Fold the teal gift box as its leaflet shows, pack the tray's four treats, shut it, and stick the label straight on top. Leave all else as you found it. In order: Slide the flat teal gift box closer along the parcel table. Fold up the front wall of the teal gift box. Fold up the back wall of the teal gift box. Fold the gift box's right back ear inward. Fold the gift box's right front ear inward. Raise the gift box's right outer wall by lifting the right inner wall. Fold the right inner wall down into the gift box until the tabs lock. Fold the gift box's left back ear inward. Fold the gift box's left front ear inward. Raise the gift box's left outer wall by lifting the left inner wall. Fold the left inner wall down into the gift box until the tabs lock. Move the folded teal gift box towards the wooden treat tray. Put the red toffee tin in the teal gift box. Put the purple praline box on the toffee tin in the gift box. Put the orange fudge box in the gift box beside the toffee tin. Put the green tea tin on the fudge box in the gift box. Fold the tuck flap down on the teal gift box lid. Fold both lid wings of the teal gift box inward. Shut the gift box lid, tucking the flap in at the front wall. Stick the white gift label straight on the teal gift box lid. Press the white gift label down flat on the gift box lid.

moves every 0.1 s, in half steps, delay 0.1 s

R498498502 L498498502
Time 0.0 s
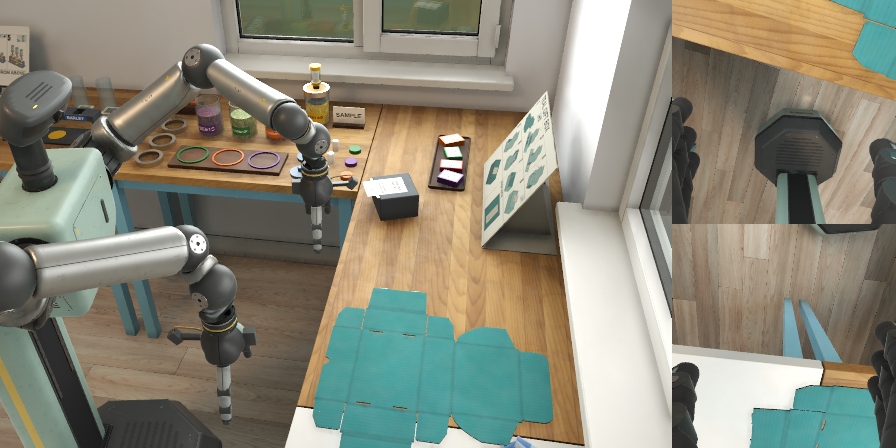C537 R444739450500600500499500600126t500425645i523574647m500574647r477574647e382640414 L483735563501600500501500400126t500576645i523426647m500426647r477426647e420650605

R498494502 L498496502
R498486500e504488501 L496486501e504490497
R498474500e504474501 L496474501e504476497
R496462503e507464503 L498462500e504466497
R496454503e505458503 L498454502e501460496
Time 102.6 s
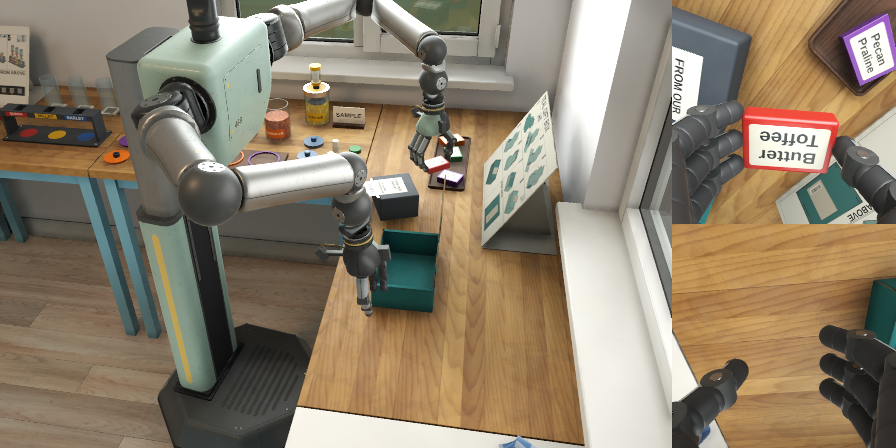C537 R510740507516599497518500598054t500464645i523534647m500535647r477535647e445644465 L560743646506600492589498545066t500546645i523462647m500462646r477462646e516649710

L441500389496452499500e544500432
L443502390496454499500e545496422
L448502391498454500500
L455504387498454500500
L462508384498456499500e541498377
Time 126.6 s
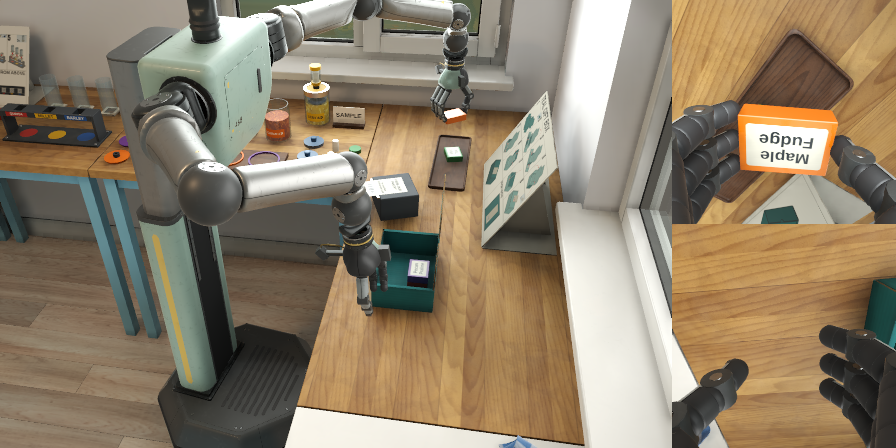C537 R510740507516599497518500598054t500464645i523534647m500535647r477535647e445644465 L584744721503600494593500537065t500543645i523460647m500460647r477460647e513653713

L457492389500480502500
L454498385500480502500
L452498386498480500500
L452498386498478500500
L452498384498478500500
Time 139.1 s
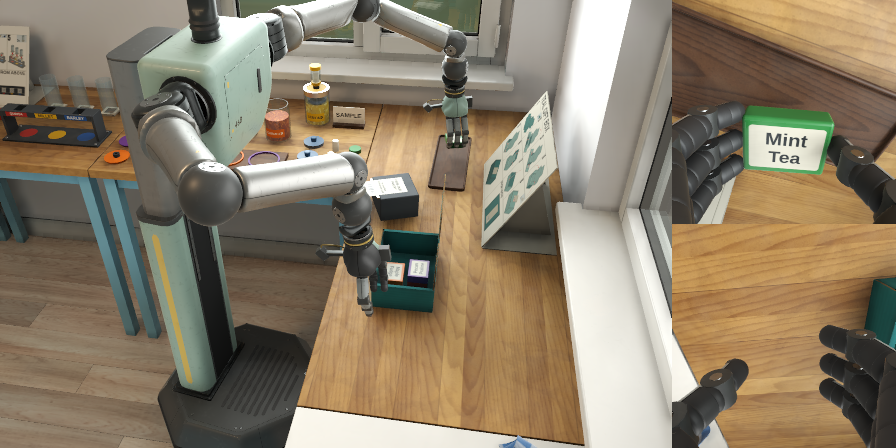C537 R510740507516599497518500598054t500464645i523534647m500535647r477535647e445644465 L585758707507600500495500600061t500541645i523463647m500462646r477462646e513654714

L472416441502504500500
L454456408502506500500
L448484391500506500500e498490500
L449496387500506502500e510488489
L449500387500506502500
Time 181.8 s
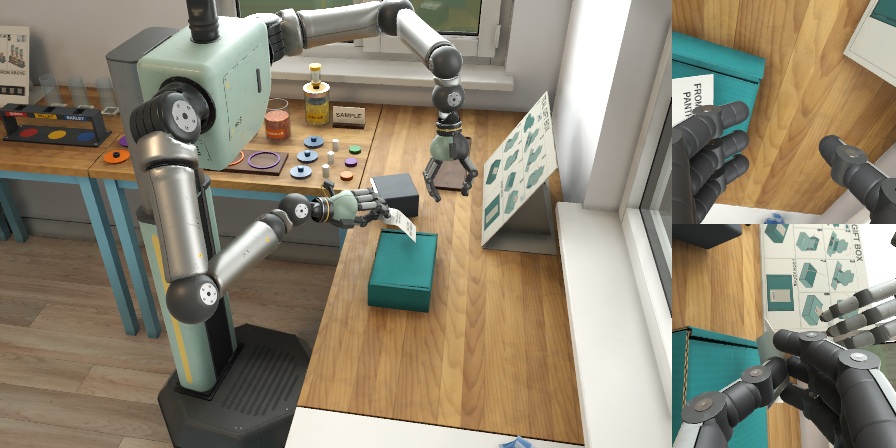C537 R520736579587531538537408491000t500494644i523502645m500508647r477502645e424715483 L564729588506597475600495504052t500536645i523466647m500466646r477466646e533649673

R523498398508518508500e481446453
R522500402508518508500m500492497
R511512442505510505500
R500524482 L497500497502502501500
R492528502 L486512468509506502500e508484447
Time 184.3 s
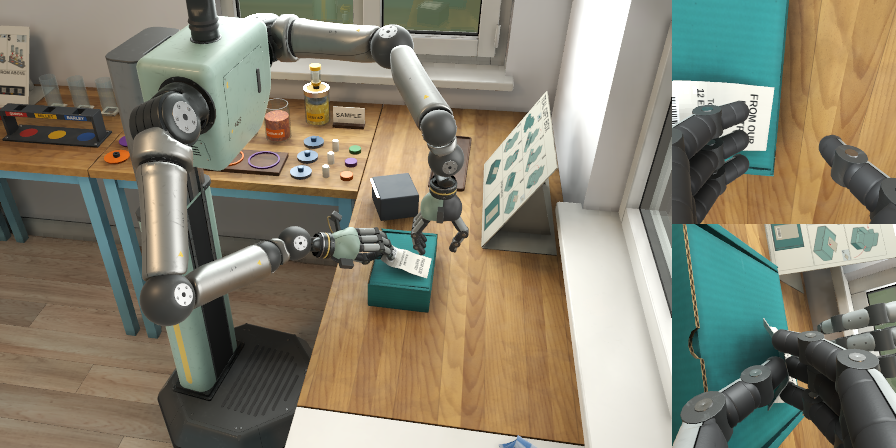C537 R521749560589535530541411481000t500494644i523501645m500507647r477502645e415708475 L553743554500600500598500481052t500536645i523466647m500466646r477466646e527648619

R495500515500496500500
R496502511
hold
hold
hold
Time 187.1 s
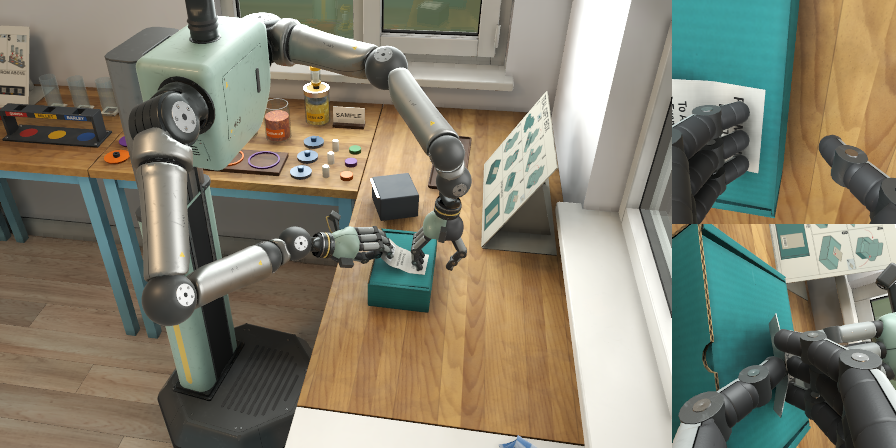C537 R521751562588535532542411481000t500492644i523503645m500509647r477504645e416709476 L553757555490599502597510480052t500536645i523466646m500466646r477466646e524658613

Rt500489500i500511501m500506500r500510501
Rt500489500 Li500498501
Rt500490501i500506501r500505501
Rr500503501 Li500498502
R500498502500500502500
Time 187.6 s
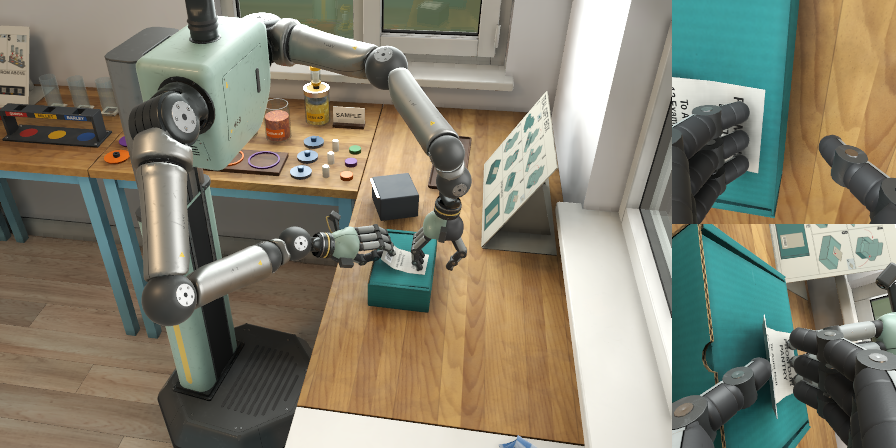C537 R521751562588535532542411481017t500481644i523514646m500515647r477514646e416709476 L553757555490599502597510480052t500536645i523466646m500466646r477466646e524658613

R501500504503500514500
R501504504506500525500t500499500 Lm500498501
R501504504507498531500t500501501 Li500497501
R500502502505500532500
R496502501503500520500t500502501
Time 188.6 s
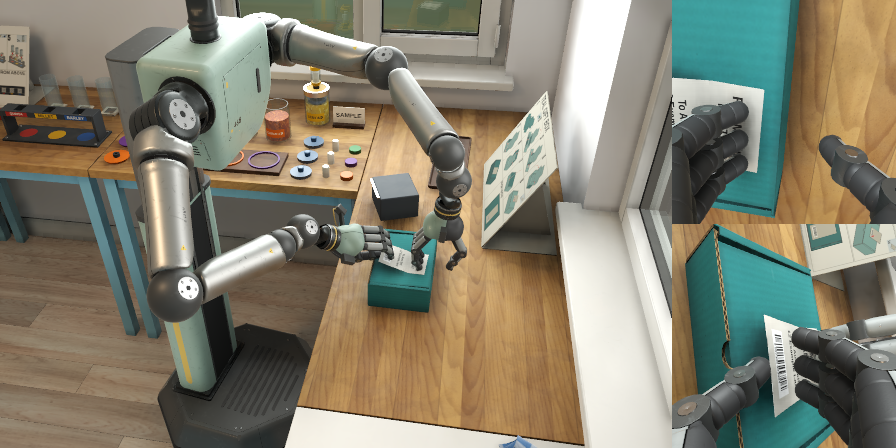C537 R519752562578553534561424478016t500482645i523515646m500515647r477515647e420702472 L553757554490599502597510480054t500536645i523465647m500464647r477464647e524658612

R481498507t500502499
R476498510 Lr500502500
R471498509 Li500500501m500502500r500503500
R473500508t500499500
R483500506 Li500500501m500502500r500503500
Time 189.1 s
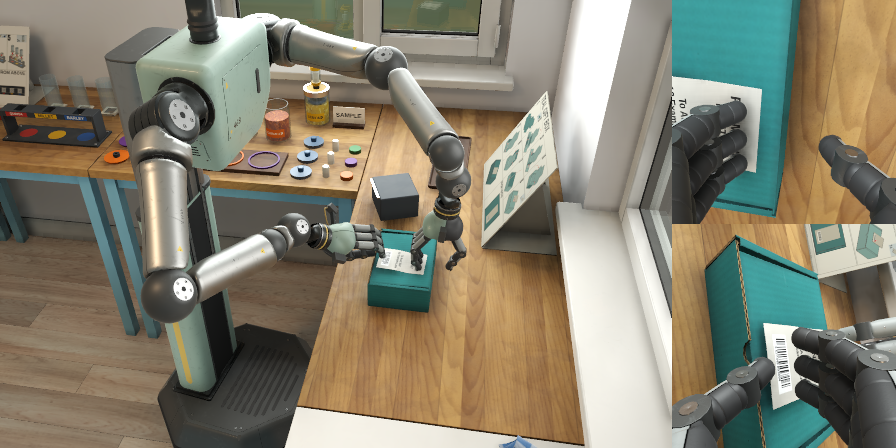C537 R513752563578553534561424478014t500484644i523515646m500515647r477515647e417703471 L552757555490599502597510480054t500536645i523464647m500464647r477465647e524658612

hold
Lm500502500
Li500501500
Lm500503500
Lr500504499
R500500502
Li500501500m500503500
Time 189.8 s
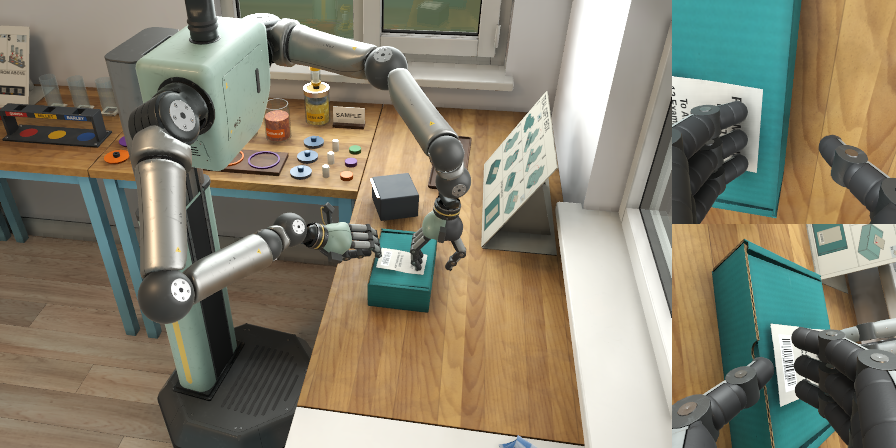C537 R512752564578553534561424478015t500483645i523515646m500515647r477515647e416703471 L552757555490599502597510480053t500536645i523465647m500465647r477466646e524658613

Lr500502500
R500500502
hold
Li500502500
R488492482t500496500i500504500m500504500r500504500 Li500502501m500504500r500500501
R463480449t500493500i500508500m500507500r500508500 L501512504499496496500
R453470423497496503500t500490500i500511500m500510500r500511500 L501512506499494496500
R462468410491488504500t500488500i500512500m500511500r500512500 L501512504499494496500i500503501r500500501
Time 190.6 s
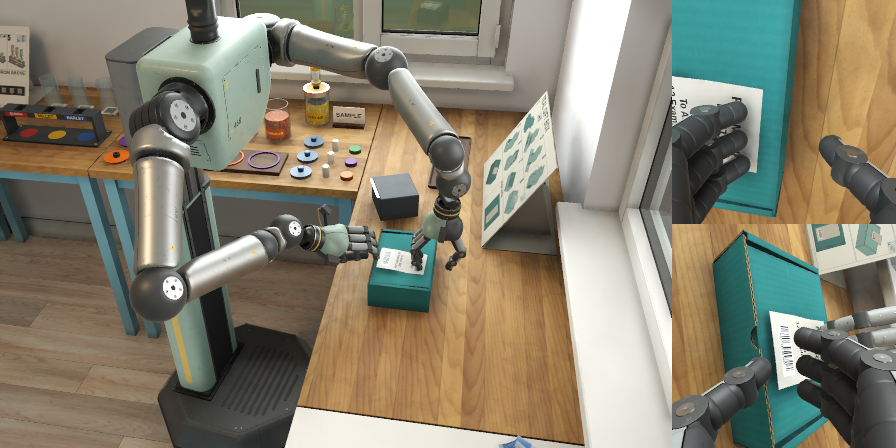C537 R509750558578553534561424478020t500480645i523518646m500518647r477518647e411698468 L552757555490599502598511481054t500536645i523465647m500465647r477466646e524658613

R481468404485478508500t500488500i500512500m500512500r500512500 L501512504499496496500
R497470402480472511500t500489500i500510500m500510500r500510500 L501512504499496496500m500504500
R507470398475468514500t500493500i500506500r500506500 L501512504499496496500
R509470397475468514500 Lm500503500
R508468395475468514500 L501512504r500500501
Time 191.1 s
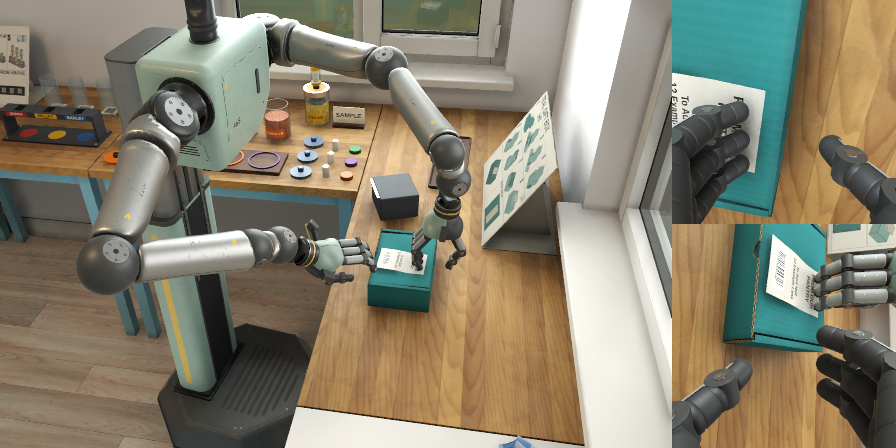C537 R504743533566563540568427503049t500466645i523533646m500533647r477533647e400672459 L552757555489599502598511485052t500536645i523466647m500466647r477466647e525659614

R509470399475466514500
R507476424480474513500 Lm500502500
R504486466489488507500 Lr500499500
hold
Li500502500
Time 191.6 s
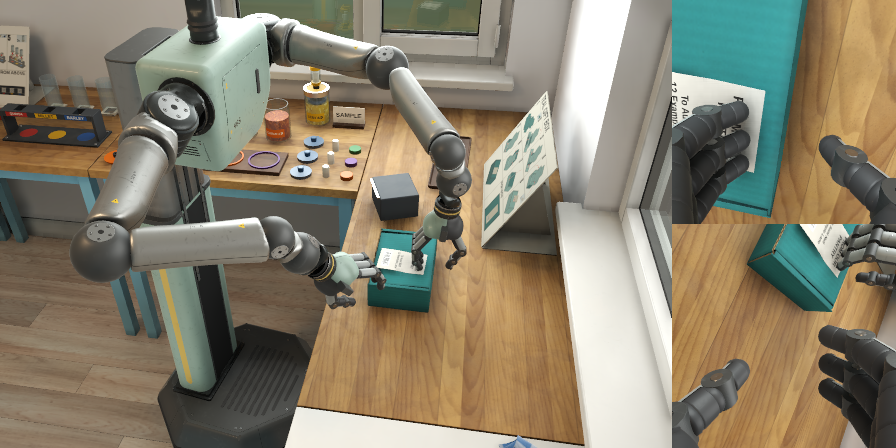C537 R506737510549577540571437532052t500464645i523534646m500534647r477534647e400665458 L552757555489599501598511485052t500536645i523466647m500467647r477466647e525658614

R501500504500500500500 Lm500501500
L497500503497502488500
L492478502496510472500
L479470505495512468500i500501500
L457476510494506475500m500499500
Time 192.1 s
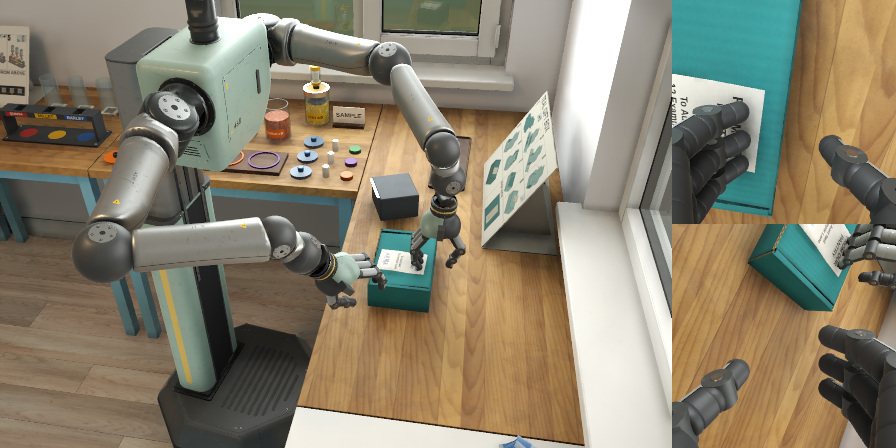C537 R506737510549577540571438533052t500464645i523534646m500534647r477534647e401665458 L552755555498600501598502483051t500536645i523467647m500467647r477465647e527656618

L455500511494502485500i500499500m500498500
L477518506
L495522503
L500512502i500499500
L499500502501498504500r500501500
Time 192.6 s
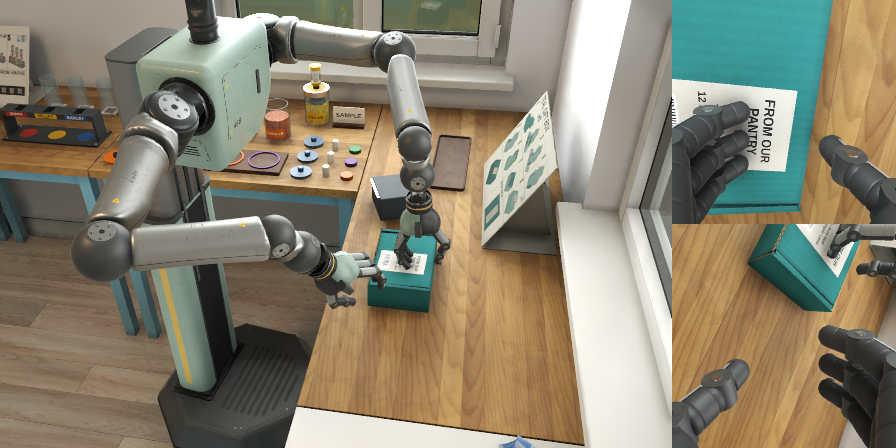C537 R506737511549577540571438533052t500464645i523534646m500534647r477534647e401665458 L545755556510599498597489480052t500536645i523466646m500466646r477465647e530654625

L497486503502498508500r500501500e498490492
L485478506
L467484510499500496500
L465504510498500492500
L479520507
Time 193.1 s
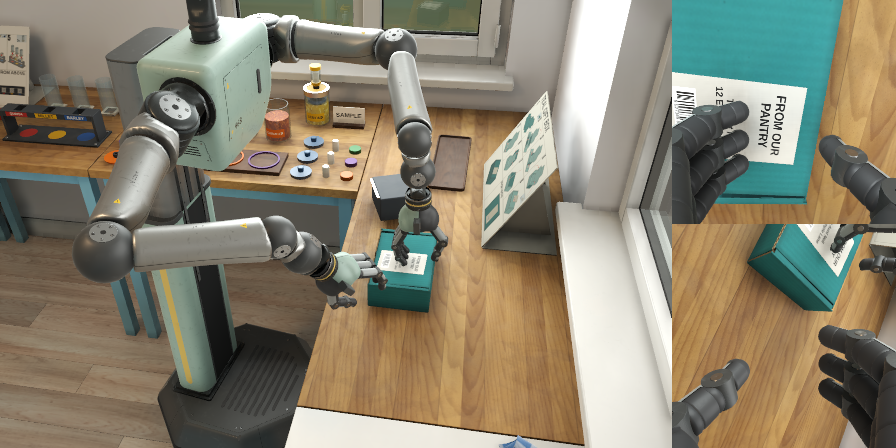C537 R506737511549577540571438533052t500464645i523534646m500534647r477534647e401665458 L541753557509600498598491480052t500536645i523466647m500466646r477466647e530652626

L495522503500500498500
L500512502
L500498502500500502500
L499484502502500508500
L486478503
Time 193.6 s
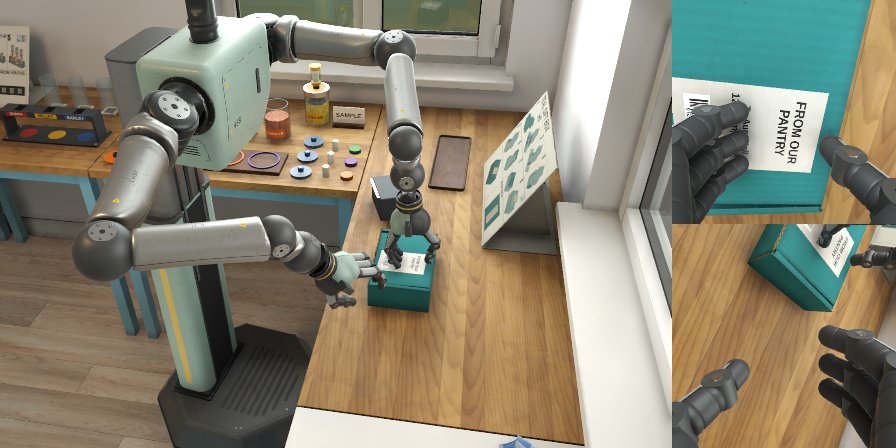C537 R506737511549577540571438533052t500464645i523534646m500534647r477534647e401665458 L539755557509600498598491480053t500536645i523465647m500465646r477466646e530654626

L467484510499500496500
L463502511498500492500
L481518507
L495522503500500498500
L500512502
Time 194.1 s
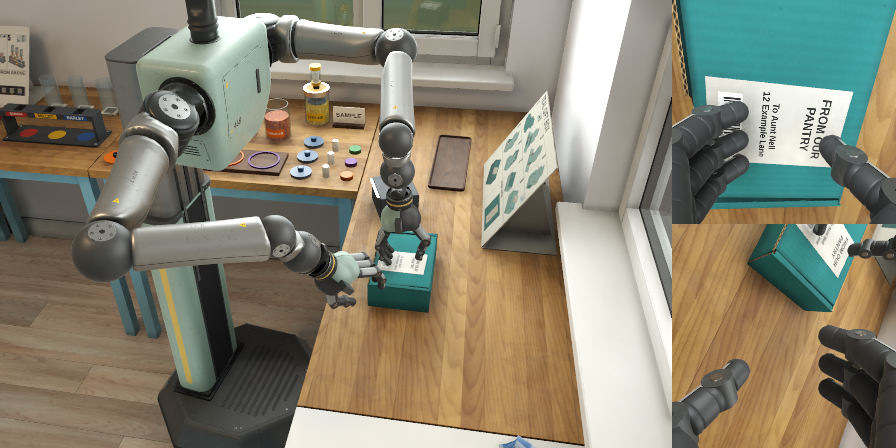C537 R506737511549577540571437533052t500464645i523534646m500534647r477534647e401665458 L534755558510599498597490480053t500536645i523465647m500465646r477466646e530653627

L499496502500500502500
L497482503500500508500
L485476506
L467486510499500496500
L465504510498500492500
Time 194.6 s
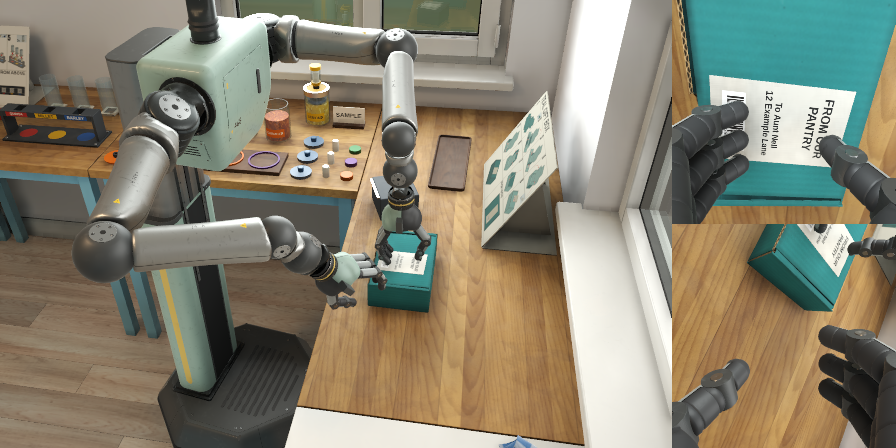C537 R506737511549577540571438533052t500464645i523534646m500534647r477534647e401665458 L533753559506600498598493480053t500536645i523465647m500465646r477466646e531653628

L481518505
L495520503500500498500
L499512502
hold
hold
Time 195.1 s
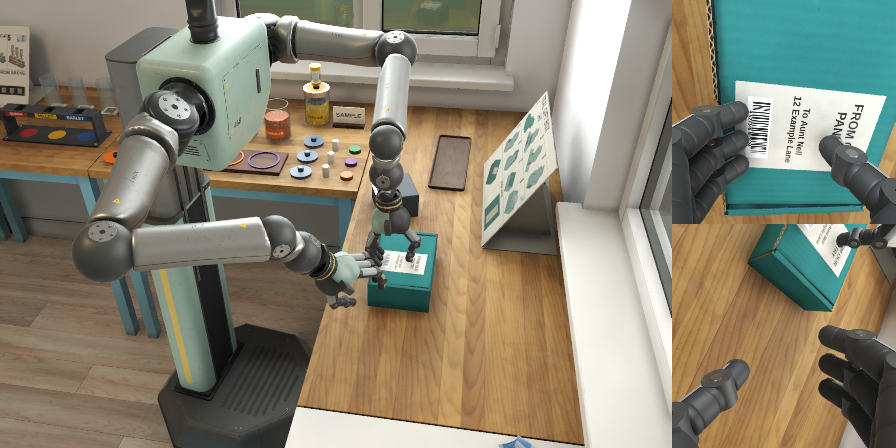C537 R506737511549577540571438533052t500464645i523534646m500534647r477534647e401665458 L528756559510599498597490480053t500536645i523465646m500465646r477466646e531655627

L502458510t500504500i500496500m500496500r500496500e502472510
Re504496499 L504418524t500507500i500492500m500491500r500491500e503430522
L505420556t500510500i500489500m500489500r500489500e508420550
L505448589t500510500i500491500m500491500r500491500e512444577
L507470607t500507500m500495500
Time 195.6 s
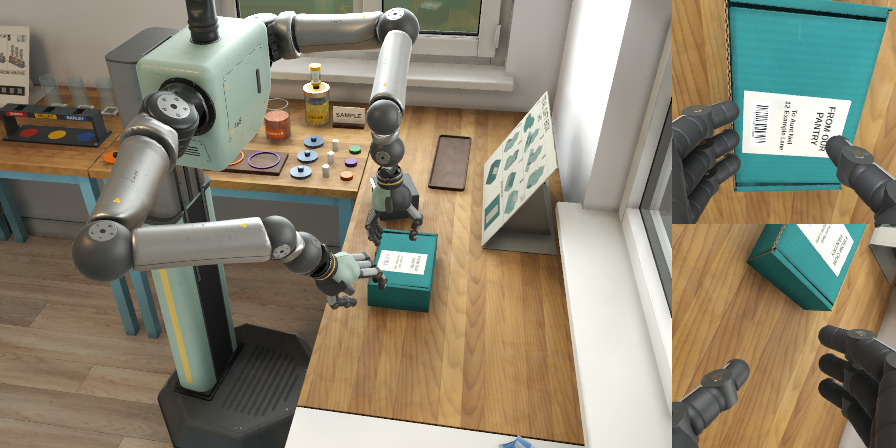C537 R506737510549577540571437533052t500464645i523534646m500534647r477534647e401664458 L529743567511599498597489480068t500543645i523457647m500457647r477457647e532643633

L509474609
L509476609
L507476609
L507478609
L505480601e482486599
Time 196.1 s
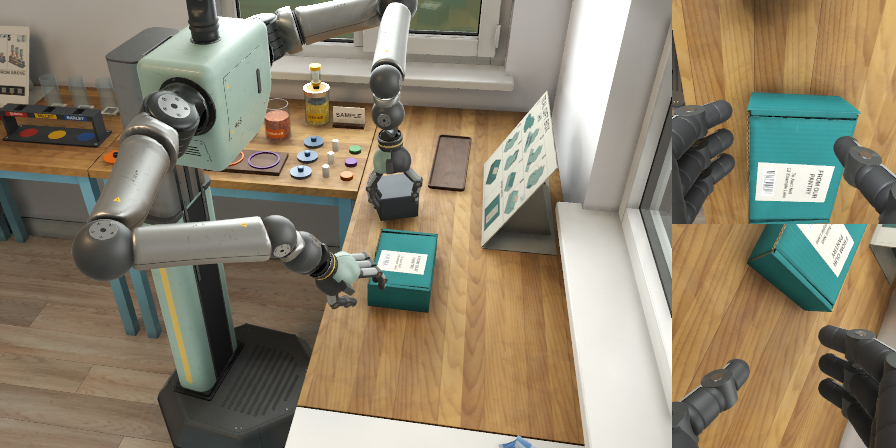C537 R506737511549577540571438533052t500464645i523534646m500534647r477534647e401664458 L531736597510599497597489480076t500548645i523454647m500454647r477454647e533637662

L503486563
hold
L500500500
hold
hold
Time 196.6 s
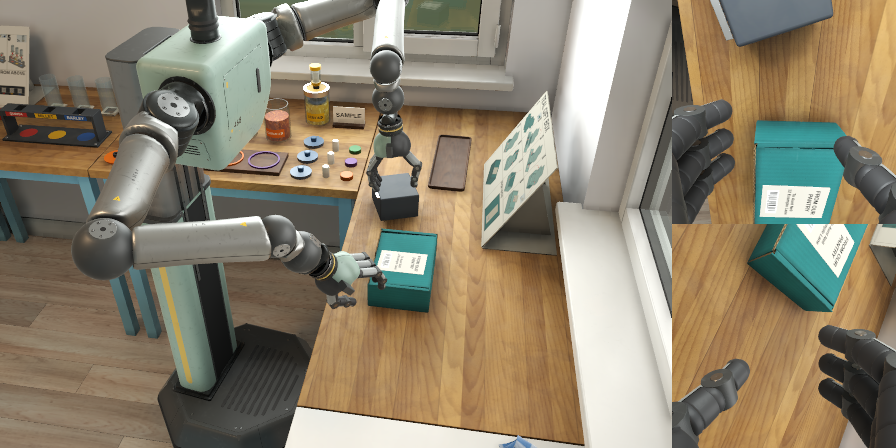C537 R506737510549577540571438533052t500464645i523534646m500534647r477534647e401664458 L532734607510599498597490480076t500548645i523454647m500454647r477454647e530635677

hold
L499498504
L499498506
hold
hold
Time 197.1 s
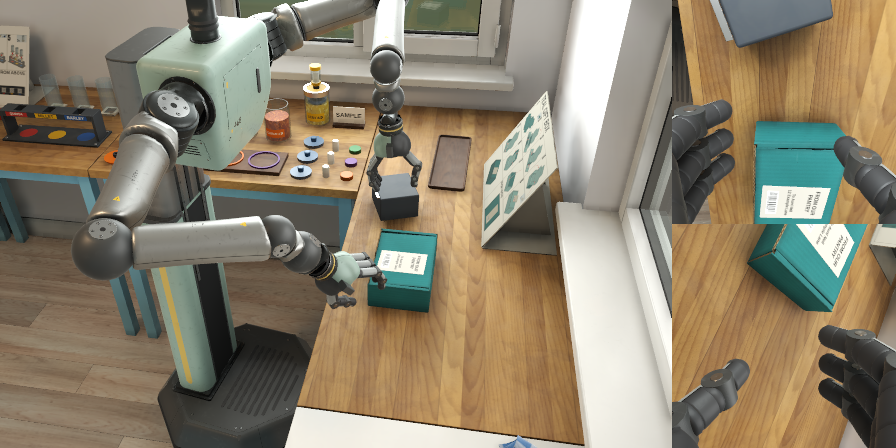C537 R506737511549577540571438533052t500464645i523534646m500534647r477534647e401664458 L532734608510599498597490480076t500548645i523454647m500454647r477454647e530635677

hold
hold
hold
hold
hold
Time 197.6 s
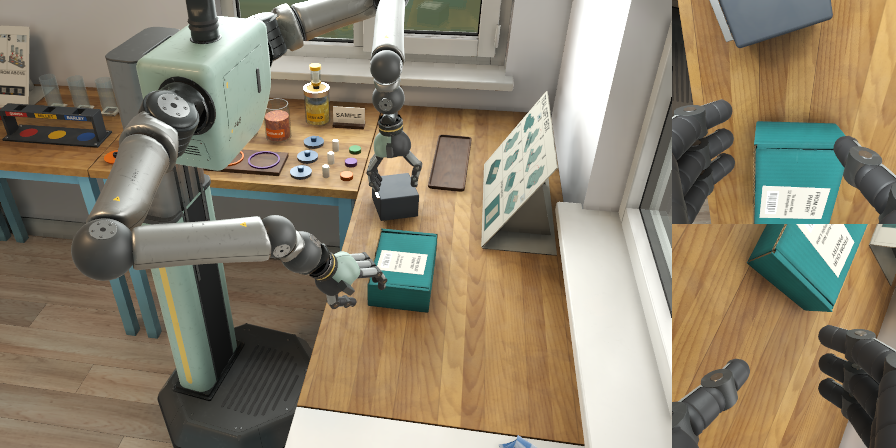C537 R506737511549577540571438533052t500464645i523534646m500534647r477534647e401664458 L532734608510599498597490480076t500548645i523454647m500454647r477454647e530635677

hold
hold
hold
hold
hold
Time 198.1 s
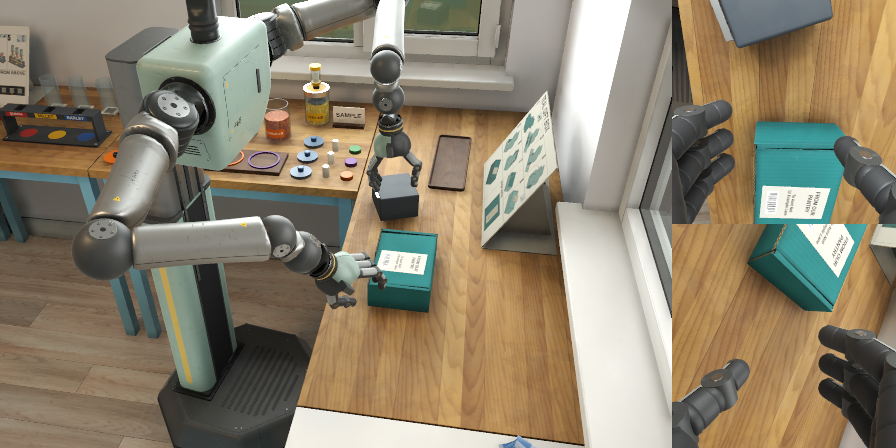C537 R506737511549577540571438533052t500464645i523534646m500534647r477534647e401664458 L532734608510599498597490480076t500548645i523454647m500454647r477454647e530635677

done
